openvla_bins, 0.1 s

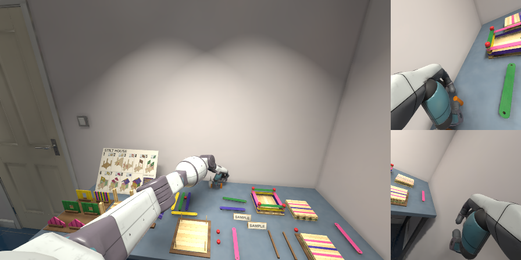R 686 482 274, 23 82 52, 63 -54 56, 6, tips 24 39 133, 26 78 135, 8 54 93. L 185 384 1054, 4 94 33, -78 23 -58, 13, tips 24 -34 133, 26 -82 135, 9 -54 93. Base. Camera 713, 0 -96 -30

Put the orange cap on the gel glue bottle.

128 128 128 128 128 128 14 128 128 128 128 128 128 128 128 128 128 132 129 128 128 128 29 128 128 128 128 128 128 128 128 128 128 128 128
